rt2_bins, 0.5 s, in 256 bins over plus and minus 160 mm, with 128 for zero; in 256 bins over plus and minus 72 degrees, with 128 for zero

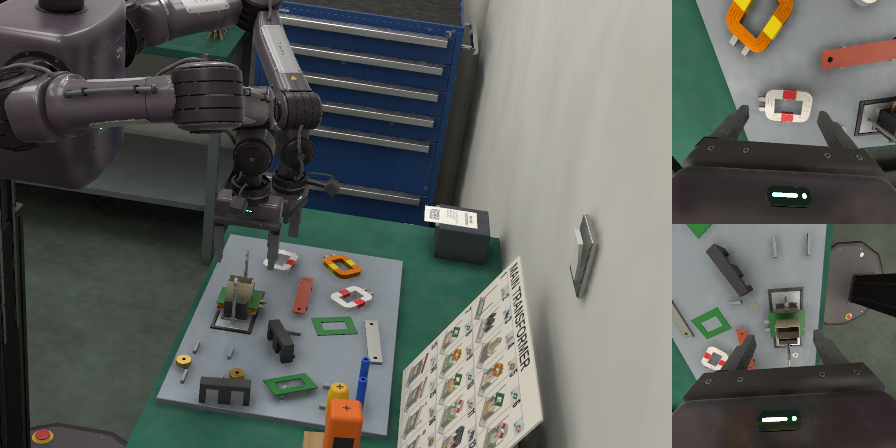R 388 -6 129, 0 -1 -100, -100 -3 0, 83. L 429 206 56, 0 0 -100, -23 -97 0, 100. Base. Camera 618 -1462 975, -5 89 -46, 99 11 12

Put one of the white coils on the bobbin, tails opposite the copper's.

0 171 50 137 128 128 153 62 128 128 128 128 128 128 24 128 128 128
